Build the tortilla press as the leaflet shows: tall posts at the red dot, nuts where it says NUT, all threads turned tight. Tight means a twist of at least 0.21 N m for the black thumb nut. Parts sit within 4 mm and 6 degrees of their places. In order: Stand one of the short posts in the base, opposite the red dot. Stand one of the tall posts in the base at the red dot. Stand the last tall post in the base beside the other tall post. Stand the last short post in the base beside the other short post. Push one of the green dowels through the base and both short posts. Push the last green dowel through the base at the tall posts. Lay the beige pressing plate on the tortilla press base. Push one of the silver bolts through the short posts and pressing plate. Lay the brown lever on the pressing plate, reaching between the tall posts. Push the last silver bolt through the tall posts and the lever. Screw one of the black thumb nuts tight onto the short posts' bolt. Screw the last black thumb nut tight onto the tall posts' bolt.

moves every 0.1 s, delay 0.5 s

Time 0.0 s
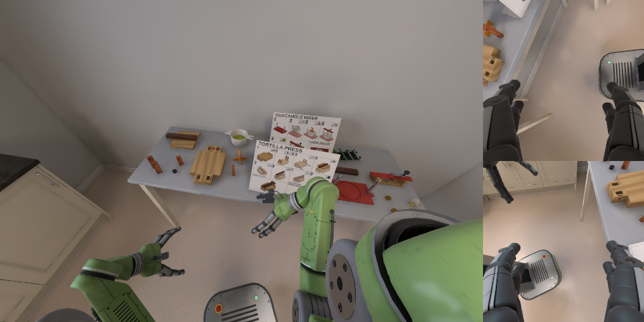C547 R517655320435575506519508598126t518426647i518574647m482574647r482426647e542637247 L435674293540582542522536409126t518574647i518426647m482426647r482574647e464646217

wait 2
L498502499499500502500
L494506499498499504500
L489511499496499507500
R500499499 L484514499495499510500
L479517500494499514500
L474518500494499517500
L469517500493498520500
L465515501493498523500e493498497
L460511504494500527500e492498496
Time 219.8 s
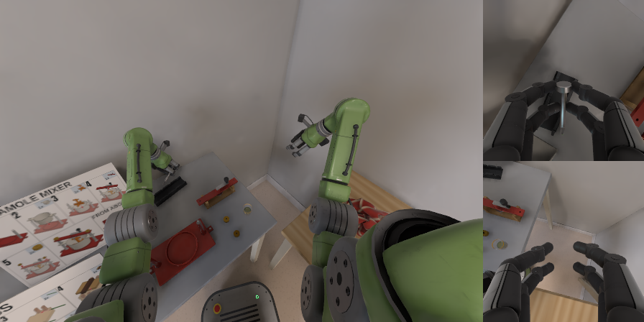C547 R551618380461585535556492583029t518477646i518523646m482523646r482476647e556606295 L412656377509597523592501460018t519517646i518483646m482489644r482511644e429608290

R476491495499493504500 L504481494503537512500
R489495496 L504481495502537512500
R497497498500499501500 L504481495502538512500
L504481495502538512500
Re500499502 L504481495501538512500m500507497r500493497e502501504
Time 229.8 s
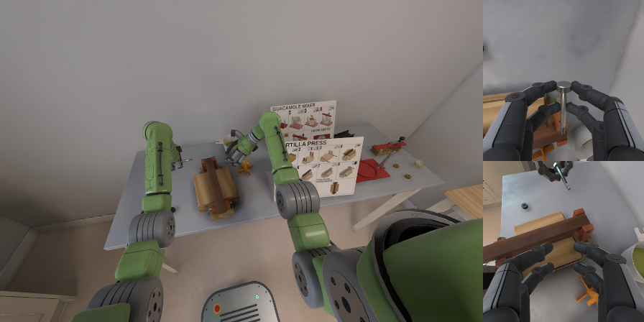C547 R481646384436577499498500600029t518477646i518523646m482523646r482476647e533605309 L420653384489594532470467589018t519517646i518483646m482489644r482511644e438618291

R499512498
R499506499t500498501
Li500516493
hold
hold
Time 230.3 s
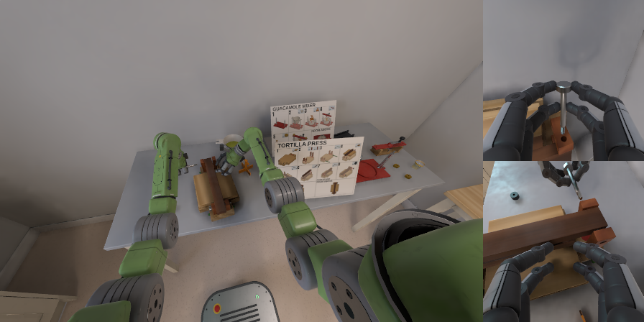C547 R471664385436577495492500600029t518478646i518523646m482523646r482476647e529609313 L422662386489594532470466589018t519517646i518483646m482489644r482511644e439620290

Rr500501500
L500500500
L502500502500500499500
Rt500498502 L505501504
L506501505501500499500
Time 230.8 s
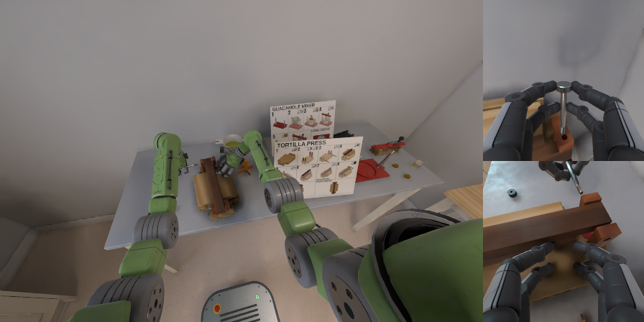C547 R470666386435576495492500600029t518478646i518523646m482523646r482476646e529609315 L422662386489594533470466589018t519517646i518483646m482489644r482511644e439620291

Rt500497502r500502500 L506501504501500499500
L505501503
L504501502
L503501501
L502501501
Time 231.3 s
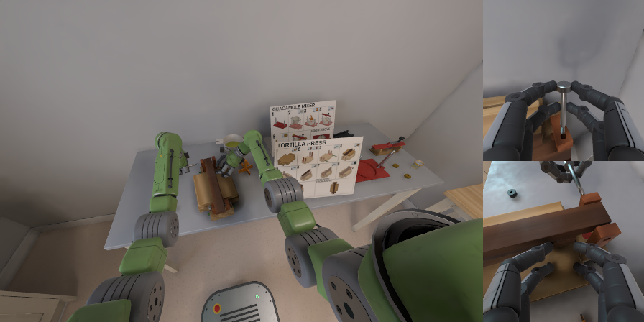C547 R470666386435576495492500600029t519478646i518523646m482523646r482476646e529609315 L423662388490594532470466589018t519517646i518483646m482489644r482511644e439619292

Rr500501501 L502502501
Rt499497501 L502502501
L503501501
L504499501
Rt499497501
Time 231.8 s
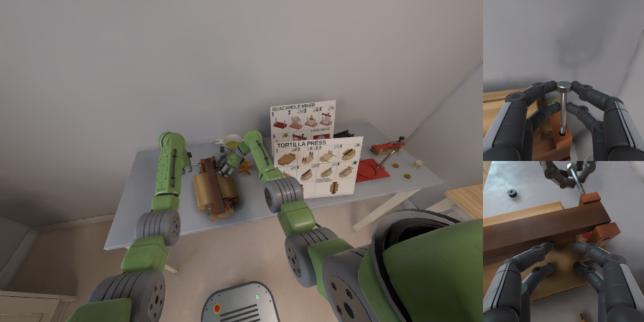C547 R470666386435576495492500600029t519477647i518523646m482523646r482477646e529609315 L426663389490594533470466589018t519517646i518483646m482489644r482511644e440619293

hold
hold
L502500501500501500500
L505500502
L506500502500502500500
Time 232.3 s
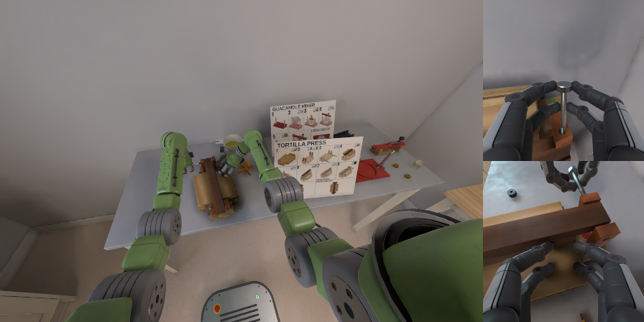C547 R470666386435576495492500600030t519477647i518523646m482523646r482478647e529609315 L428663390491594533470466589018t519517646i518483646m482489643r482511644e441618294

Rr500500499 L505500501
L504500501
L504500501
L505500501
L505500500500499500500
L503500500
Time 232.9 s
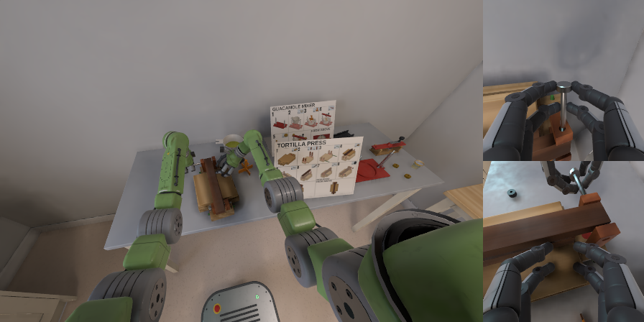C547 R470666386435576495492500600030t518477647i518523646m482523646r482478647e529609315 L429663391491594533471466589018t519517646i518483646m482490643r482511644e442618294

hold
hold
hold
Rr500499501 L502499500
Rt500496501 L505499500
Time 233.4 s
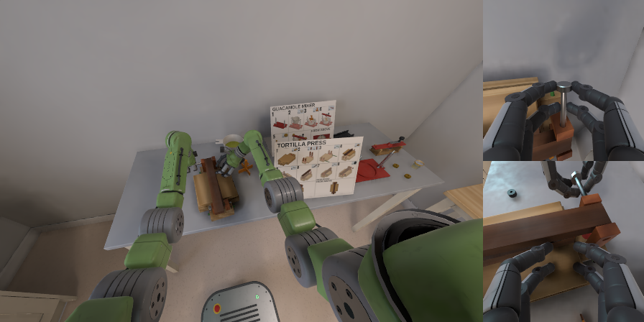C547 R470666386435576495492500600030t518477647i518523646m482523646r482478646e529609315 L432663392491594533471466589018t519517646i518483646m482490643r482511644e443617295

R499505497m500501501 L508499501
L508500502
L509500503t499489496i500515494m500505499
L509500503
L506500501
hold
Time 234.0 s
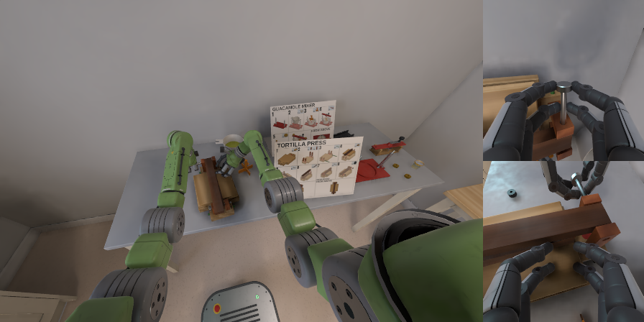C547 R470666386435576495492500600030t518477647i518523646m482523646r482478646e529609315 L434663392491594533471466589018t519517646i518483646m482490643r482511644e443617295

hold
Lt500492497i500512496m500505498r500495499
Lt500497499i500504499m500502500r500498500
Lt500501500i500499500m500499500r500501500
Rr500498500 Lt500501500i500499500m500498500
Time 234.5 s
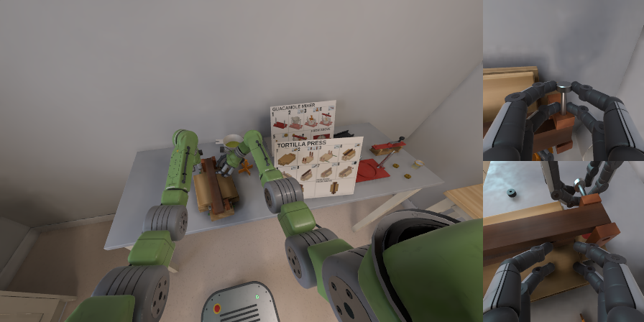C547 R470666386435576495492499600030t518477647i518523646m482523647r482478646e529609314 L438663393491594533471466589018t518517646i518483646m482489644r482511644e445616296

Lt500502500i500498500m500498500r500502500
Rr500498501 Lt500502500i500498500m500497500r500502500
Rm500502500 Lt500503500i500497500m500496500r500504500
Lt500502500m500497500r500503500
hold
hold
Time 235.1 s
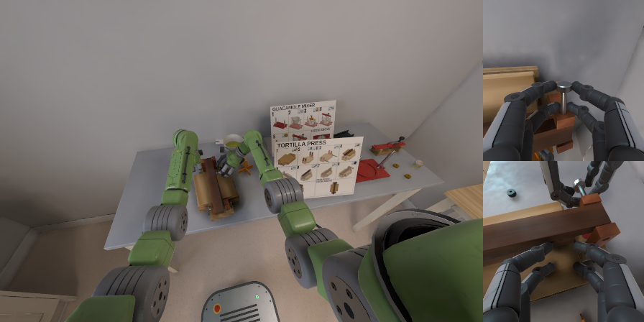C547 R470666386435576495492499600030t518477646i518523646m482523647r482478646e529609314 L438663393491594533471466589022t518519646i518482646m482488644r482513645e445616296

L498499499t500499500
L492499497
L484499494500499500500t500499500m500496501r500503500
L476499490t500501500i500499500m500495502r500505501
L472497489500499501500m500494502r500506501
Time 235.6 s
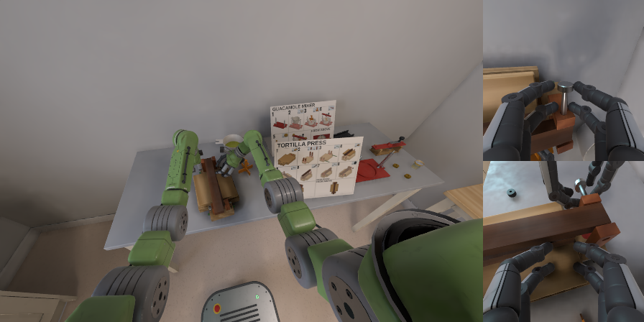C547 R470666386435576495492499600030t518477646i518523646m482523646r482477646e529609314 L438663393491594533471466589028t518522646i518479646m482485644r482516645e445616296

Rr500498501 L475498490t500502500i500498500m500495501
Rm500501501 L481498495m500497501
L486496506499500500500
L490494515r500501501
Rr500497501 L497495514m500499500
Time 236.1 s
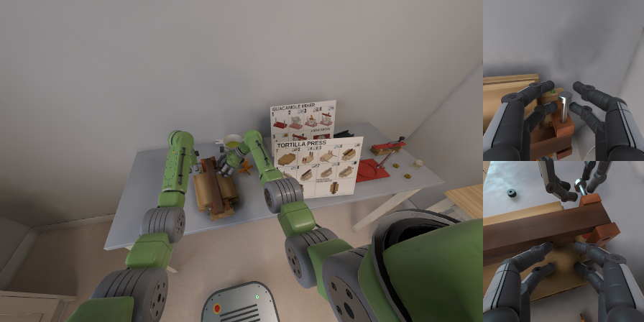C547 R470666386435576495492500600030t518477646i518523646m482523646r482477646e529609314 L430663391490594533470465589028t518522646i518478646m482481645r482519645e442618293

L503499506
L509499503
L512498503
Rt499498501 L516498505
L520499506
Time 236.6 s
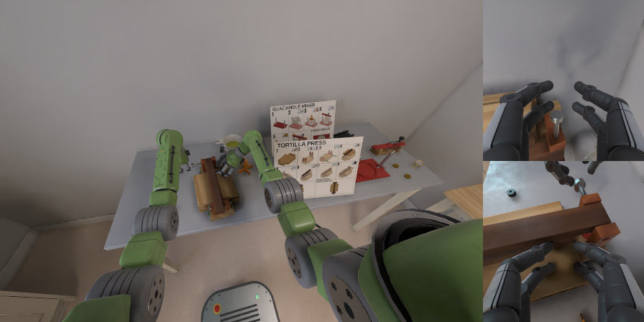C547 R470666386435576496492499600030t518477646i518523646m482523647r482477646e529609314 L423661392490594532470466589031t518523646i518476646m482477647r482523646e439615296

L519499505
L514500504
L507500502
L502499500
Rm500502500
